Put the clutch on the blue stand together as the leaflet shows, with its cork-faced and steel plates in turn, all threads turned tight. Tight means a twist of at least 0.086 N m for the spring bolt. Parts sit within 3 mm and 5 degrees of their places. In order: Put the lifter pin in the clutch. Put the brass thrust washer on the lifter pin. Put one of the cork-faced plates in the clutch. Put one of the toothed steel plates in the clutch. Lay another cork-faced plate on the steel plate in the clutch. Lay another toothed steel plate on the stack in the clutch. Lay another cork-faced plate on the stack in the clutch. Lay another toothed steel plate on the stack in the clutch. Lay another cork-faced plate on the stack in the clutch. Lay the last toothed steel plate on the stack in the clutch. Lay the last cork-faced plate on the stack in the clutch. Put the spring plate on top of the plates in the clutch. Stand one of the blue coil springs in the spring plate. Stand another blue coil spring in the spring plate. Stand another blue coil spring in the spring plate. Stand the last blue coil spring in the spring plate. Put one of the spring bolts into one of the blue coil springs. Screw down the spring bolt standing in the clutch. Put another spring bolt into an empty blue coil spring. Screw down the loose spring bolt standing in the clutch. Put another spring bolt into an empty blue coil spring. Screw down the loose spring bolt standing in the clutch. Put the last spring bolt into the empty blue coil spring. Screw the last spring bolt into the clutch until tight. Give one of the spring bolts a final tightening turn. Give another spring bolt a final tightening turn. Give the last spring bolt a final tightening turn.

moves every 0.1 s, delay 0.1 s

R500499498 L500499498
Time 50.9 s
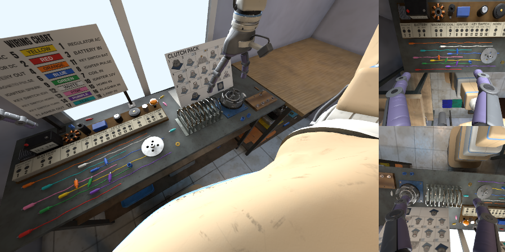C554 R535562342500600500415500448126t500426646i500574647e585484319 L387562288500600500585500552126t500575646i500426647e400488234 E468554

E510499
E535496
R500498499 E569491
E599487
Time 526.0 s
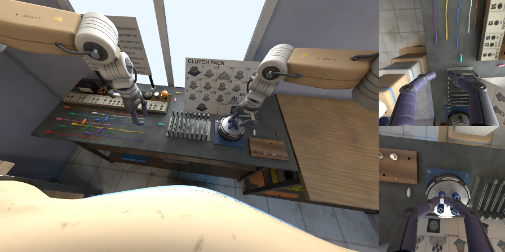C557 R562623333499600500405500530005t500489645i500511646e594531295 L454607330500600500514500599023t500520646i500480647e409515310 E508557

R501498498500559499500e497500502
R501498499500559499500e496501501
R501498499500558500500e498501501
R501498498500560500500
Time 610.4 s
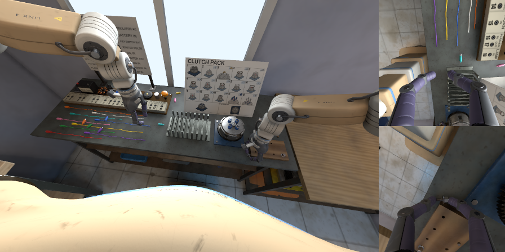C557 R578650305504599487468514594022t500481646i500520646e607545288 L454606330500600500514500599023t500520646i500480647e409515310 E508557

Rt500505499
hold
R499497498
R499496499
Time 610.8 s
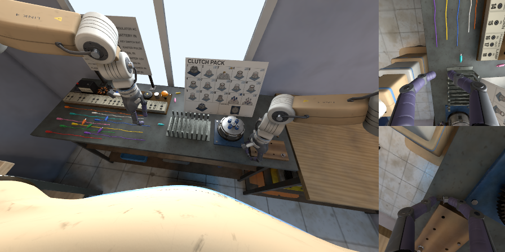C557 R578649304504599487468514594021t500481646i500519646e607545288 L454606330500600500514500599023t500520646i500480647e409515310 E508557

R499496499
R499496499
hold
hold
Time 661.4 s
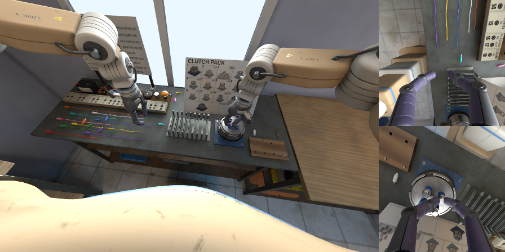C557 R553624334499600500400499497005t500489645i500510646e586533296 L454607330500600500514500599023t500520646i500480647e409516310 E508557

R501498499500555499500e495499501
R501499499499555499500e494499502
R501499499500552500500
R502498498500532500500e499501501
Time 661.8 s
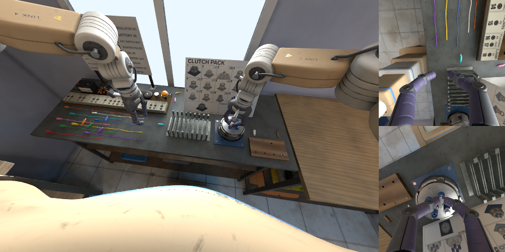C557 R553622334500600500429500570005t500488645i500510646e587531296 L454605330500600500514500599023t500520646i500480647e409514310 E508557

hold
hold
hold
Rt500522488i500468480
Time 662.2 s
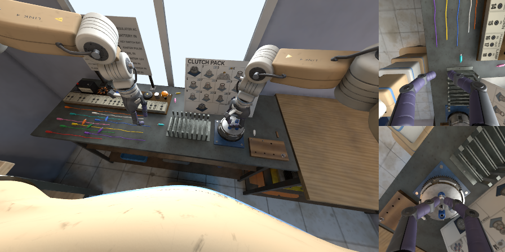C557 R553624334499600500444499583005t500489645i500511646e587532296 L454607330500600500514500599023t500520646i500480647e409515310 E508557

R501496499t500508497i500488495
R502487498t500499500i500501500
R505478497500498500500e504482499
R517484490500484500500t500496500i500504500e515481495
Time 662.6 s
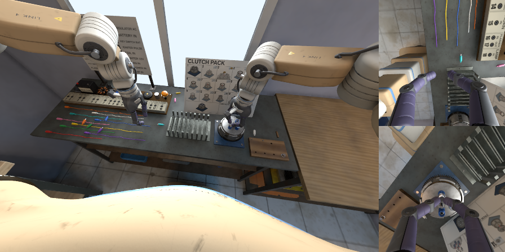C557 R554619334499600501443499582004t500489645i500510646e588528296 L454607330500600500514500599023t500520646i500480647e409515310 E508557

R529498484500469500500t500494501i500508501e526487492
R540507480500458500500t500495501
R546511479500453500500
R548514477500451499500t500498500
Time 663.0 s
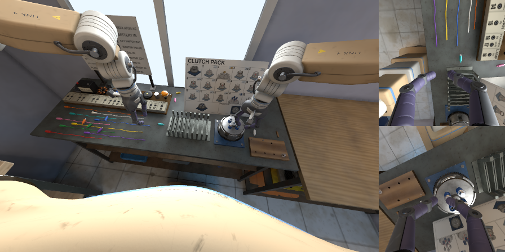C557 R567620328499600501411499546017t500483646i500517647e598524293 L454606330500600500514500599023t500520646i500480647e409515310 E508557

R547513476500450499500
R547513477500450500500t500499500e535505480
R546513477500450500500e534511478
R546513477500451499500e534516475
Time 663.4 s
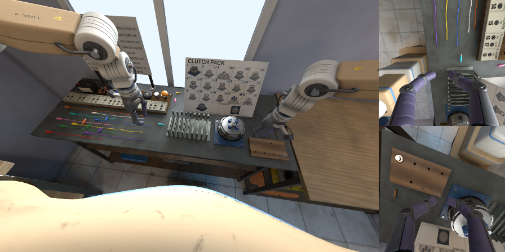C557 R590627317499600501406499466019t500482646i500518647e618525282 L454607330500600500514500599023t500520646i500480647e409515310 E508557

R546513478500451499500e532518473
R546513478500452499500e528515473
R541511480500456499500e522510475 Le502500501
R535509483500461499500e517509479 Le501500501
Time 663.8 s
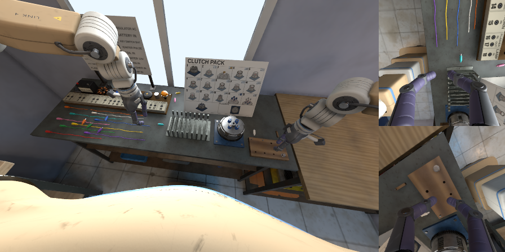C557 R609633309499600500450500414019t500482646i500518647e630531269 L454606330500600500514500599023t500520646i500480647e408515310 E508557

R528508486500468500500e512510483
R521505489501476500500e509504488
R513502492501484499500e504500493
R506500496500492499500
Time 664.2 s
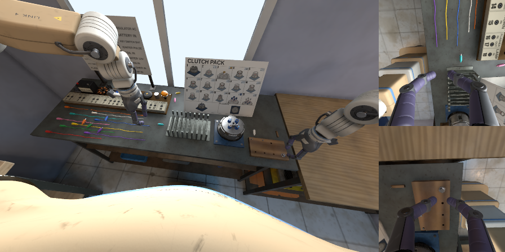C557 R619636304499600500484500401019t500482646i500518647e635533263 L454606330500600500514500599023t500520646i500480647e408515310 E508557

hold
hold
R499498499
hold
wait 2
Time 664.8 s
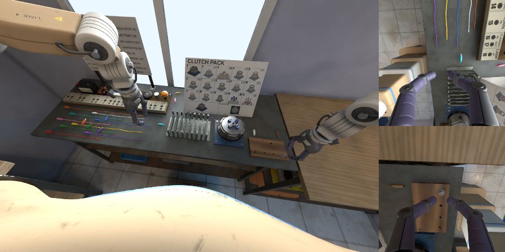C557 R619637304500600500486500401019t500482646i500518647e635533263 L454606330500600500514500599023t500520646i500480647e408515310 E508557

R498498500
hold
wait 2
R499509499
R499519500
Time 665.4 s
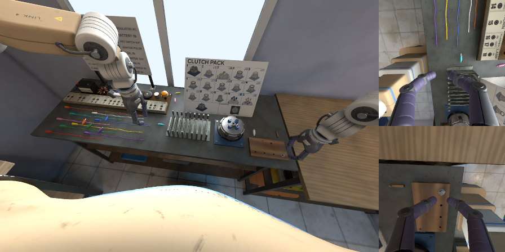C557 R619637304500600500486500401019t500482646i500518647e634534264 L454606330500600500514500599023t500520646i500480647e408515310 E508557

R499521500e496519504
R499517500t500504500i500495500
R500510498
R499502499t500504500i500495500
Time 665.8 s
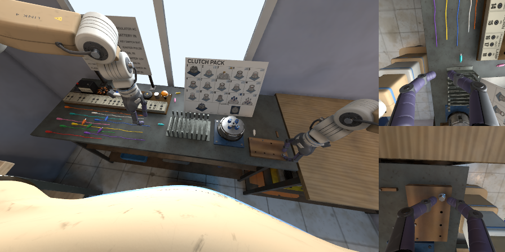C557 R619646304499600500486500401016t500484646i500516647e633540265 L454606330500600500514500599023t500520646i500480647e408515310 E508557

Rt500504500i500495500
Rt500504500i500495500
Rt500501500i500499500
Rt500504498i500492496
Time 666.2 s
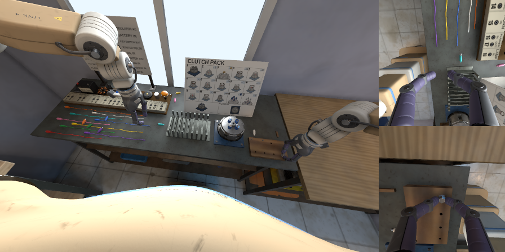C557 R619646304500600500486500401009t500487646i500513647e633540265 L454606330500600500514500599023t500520646i500480647e409515311 E508557

Rt500509496i500485493
Rt500512494i500481490
R499495499i500482492
R499491499t500512495i500482492
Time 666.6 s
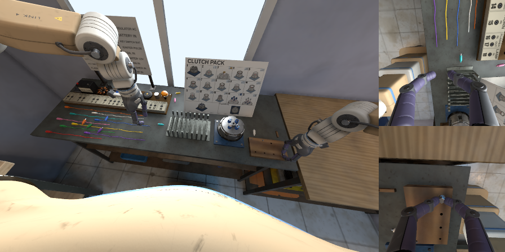C557 R619646304500600500486500401006t500488645i500511646e633540265 L454606330500600500514500599023t500520646i500480647e408515310 E508557

R500489499
R499488500500499500500
R496483501500497500500
R492477504500492500500
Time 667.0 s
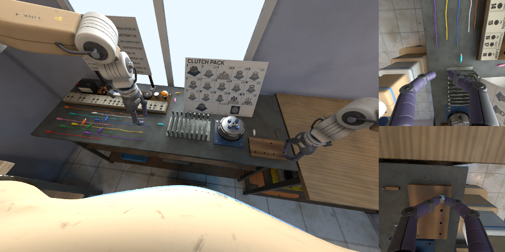C557 R618640305500600500488500401006t500488645i500511646e634537264 L454606330500600500514500599023t500520646i500480647e408515310 E508557

R481478511500479500500
R470481518500464500500
R463483523500455499500
R460482526500451499500
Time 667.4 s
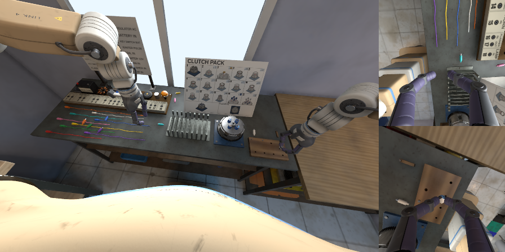C557 R608633312500600500534500406006t500488645i500511646e629533272 L454606330500600500514500599023t500520646i500480647e408515310 E508557

R459481526500450500500e469485532
R459481525500450500500e464483531
R460482525501452500500
R459481526501450501500
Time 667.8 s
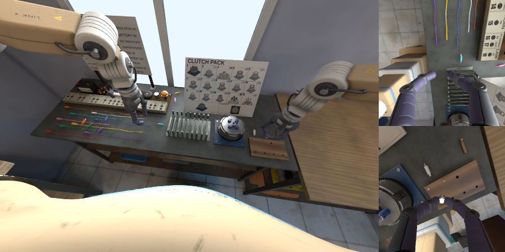C557 R590625324500600500589500454006t500488645i500511646e615526284 L454606330500600500514500599023t500520646i500480647e409515310 E508557

R460482525500451500500
R460482525500451500500
R461482524501453500500
R464484522501455500500
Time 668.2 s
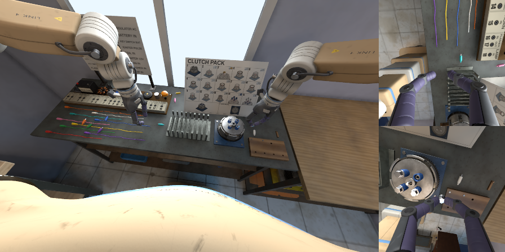C557 R574618334500600500597500524006t500488645i500511646e597520292 L454606330500600500514500599023t500520646i500480647e409515310 E508557

R471487518501461500500
R478492513501470501500
R487502508501482500500
R495511503
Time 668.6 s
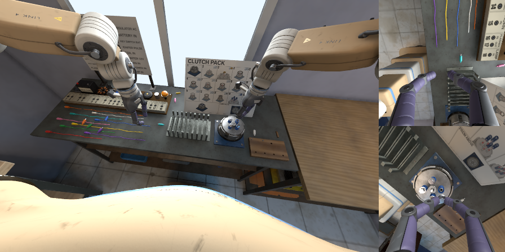C557 R564616341500600501577500564006t500488645i500511646e585519295 L454606330500600500514500599023t500520646i500480647e409515310 E508557

R499509500
hold
hold
R501499498
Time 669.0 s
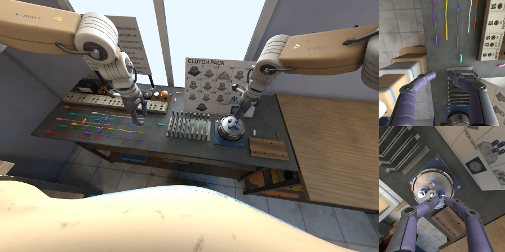C557 R563618342500600501577499564006t500488645i500511646e584521296 L454606330500600500514500599023t500520646i500480647e409515310 E508557

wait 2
R501499498
R502499497
hold
R501499498
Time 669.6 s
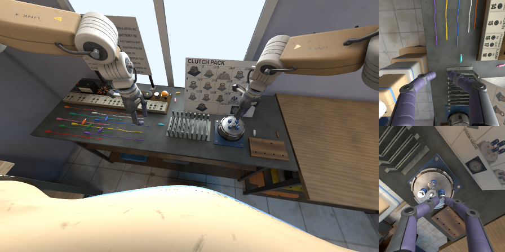C557 R564619341500600501577500564006t500488645i500511646e585521295 L454606330500600500514500599023t500520646i500480647e409515310 E508557

R500499499499500500500
hold
hold
hold
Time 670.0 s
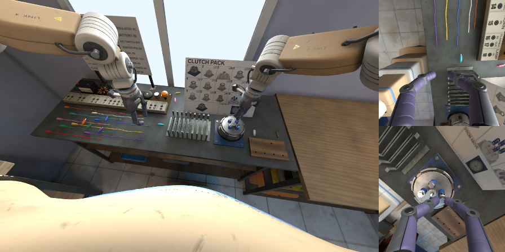C557 R563619341500600500577500564006t500488645i500511646e584521296 L454606330500600500514500599023t500520646i500480647e409515310 E508557

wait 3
R501499498
hold
R500502498
R500505498
R501507498
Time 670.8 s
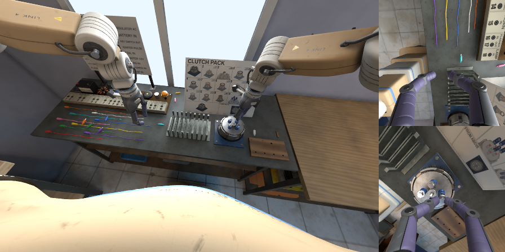C557 R563620341500600500577500564006t500488645i500511646e583522296 L454606330500600500514500599023t500520646i500480647e409515310 E508557

R501507498
hold
R500500498
hold
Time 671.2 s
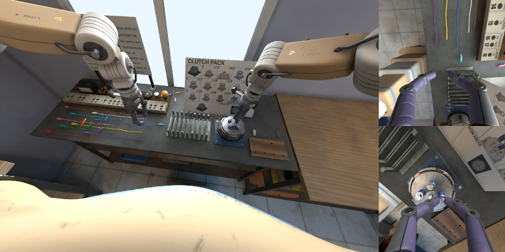C557 R563622341500600500577500564006t500488645i500511646e583523296 L454606330500600500514500599023t500520646i500480647e409515310 E508557

hold
R501499498501523500500t500519490i500472485
R501498498501547500500t500528483i500461473
R501498498500557501500t500529482i500460472
R500498498500558501500
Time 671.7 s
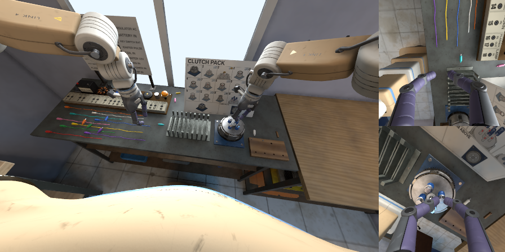C557 R563622341500600501597500526005t500488645i500510646e585526296 L454606330500600500514500599023t500520646i500480647e409515310 E508557

R500498498500559500500
R500498498500557500500
R500498498500557501500
R500498498500557501500
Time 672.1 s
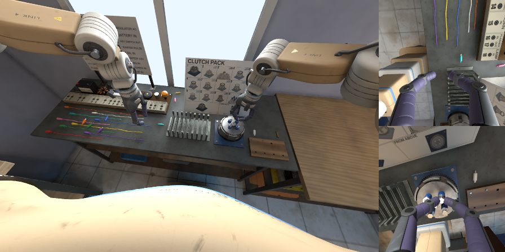C557 R563623341500600501583500444005t500489645i500511646e587531296 L454606330500600500514500599023t500520646i500480647e409515310 E508557

R500498498500559501500e498507502
R500498498500557500500e496502501
R500498498500558500500e495501502
R500498498500557501500e497500502
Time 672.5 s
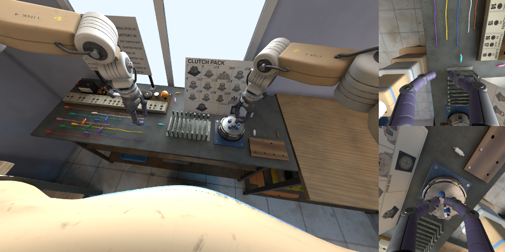C557 R563621341500600500512500401005t500488645i500510646e586532296 L454606329500600500514500599023t500520646i500480647e409514310 E508557

R500498498500558501500
R500498498500557500500e496502501
R500498498500557500500e496500502
R500498498500558500500e496500502
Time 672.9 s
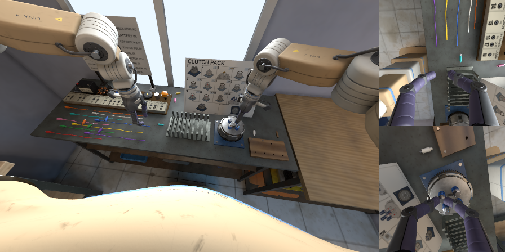C557 R563622341500600500433500426005t500489645i500510646e586532296 L454606329500600500514500599023t500520646i500480647e409515310 E508557

R500498498500558500500e496500500
R500498498500558500500e496501501
R500498498500557500500e496500502
R500498498500558500500
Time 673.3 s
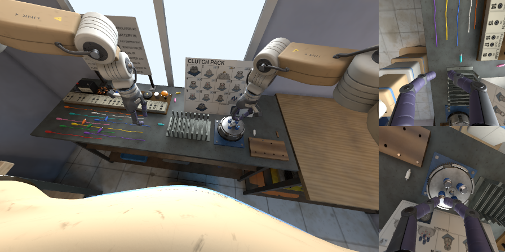C557 R563623341499600500400499503005t500489645i500510646e586533296 L454607330500600500514500599023t500520646i500480647e409515310 E508557

R500498498500557500500e497502500
R500498498500557500500e496499501
R500498498500557500500e496500502
R501498499500558500500e496502500
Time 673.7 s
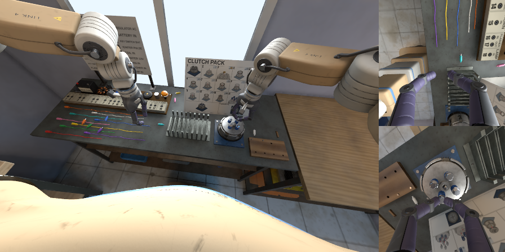C557 R563623341500600501436499577005t500489645i500510646e587533296 L454606330500600500514500599023t500520646i500480647e409515310 E508557

R501498498500558500500e496502502
R501498498499554500500t500522488i500468481
R501498499499534500500t500508497i500488495
R500497498500509500500t500499500i500501500
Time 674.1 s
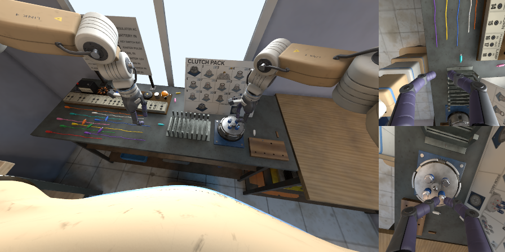C557 R563623342500600500509500600006t500488645i500510646e586535296 L454607330500600500514500599023t500520646i500480647e409515310 E508557

R500496498501478500500t500497500i500503500
R501495498500453500500
R501496498500443500500e495488501
R500498498500442500500e494488502
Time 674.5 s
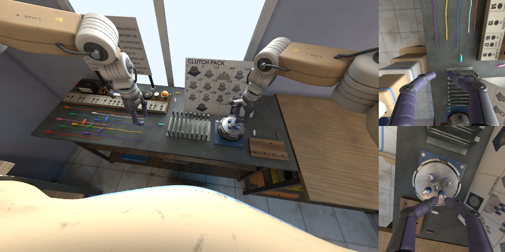C557 R563622342500600500469500595012t500485645i500513646e586531296 L454607330500600500514500599023t500520646i500480647e409515310 E508557

R501498498500441500500
R501498498500441500500t500501500i500501500
R501499497501442500500t500500501i500502500
R501499497501442500500e497495500
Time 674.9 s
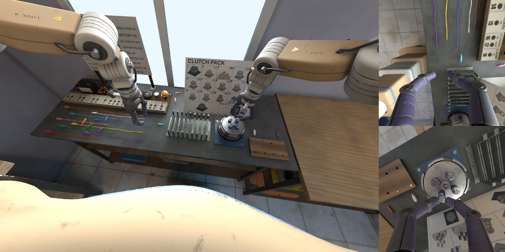C557 R563621342500600500407500537012t500485645i500514646e585526296 L454606330500600500514500599023t500520646i500480647e409515310 E508557

R501498498500442500500t500499500e496501501
R500499499500442500500t500499500
R500499498500441500500i500501501e496503501
R500498498501442500500e498504500
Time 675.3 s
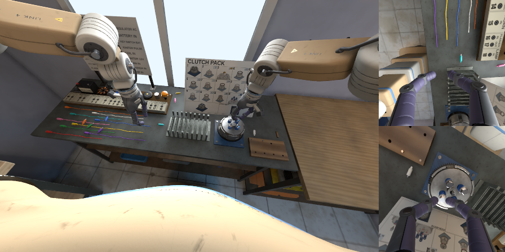C557 R563622342499600500412499453014t500484646i500515646e585526296 L454607330500600500514500599023t500520646i500480647e409515310 E508557

R501499498501441500500e497503500
R501499498501441499500e498503501
R500498498501442500500
R500499498500441500500e496502501
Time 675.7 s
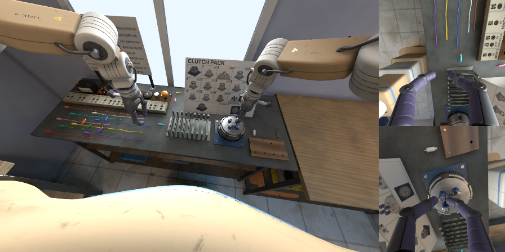C557 R563622341500600500479500402016t500484646i500516647e585525296 L454606330500600500514500599023t500520646i500480647e409515310 E508557

R500498498500442500500e496503501
R501499498501442499500e498502501
R501499498501442500500e497502500
R500499498500441500500e497502501
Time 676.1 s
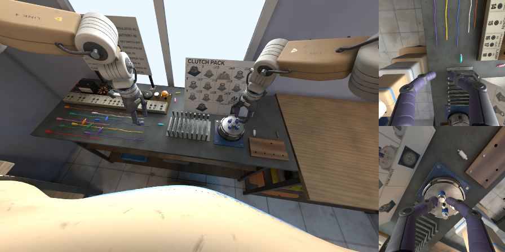C557 R563622342500600500562500421016t500484646i500516647e585526296 L454607330500600500514500599023t500520646i500480647e409516310 E508557

R500499498500441500500e497503501
R501498498501441500500e499502500
R501498499501442500500e499501501
R501499499500446500500
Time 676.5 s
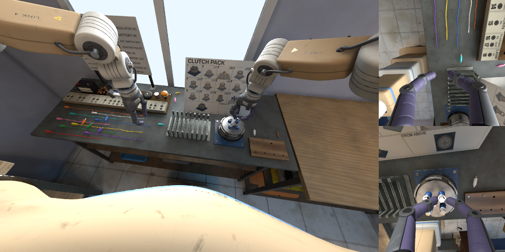C557 R563621341500600500600500497016t500484646i500516647e585525296 L454606330500600500514500599023t500520646i500480647e409515310 E508557

R500499498500466500500
R500498498500486500500
R501498498
hold
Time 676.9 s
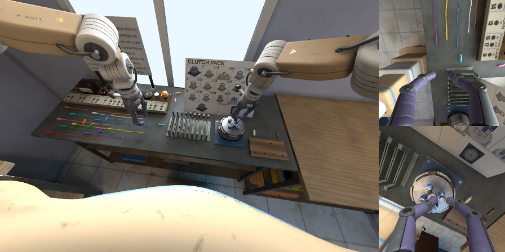C557 R563622342500600500593500538016t500484646i500516647e584525296 L454607330500600500514500599023t500520646i500480647e409515310 E508557

hold
R500501498500498500500
R501502498500497500500t500505500i500494500
R501501498500498500500
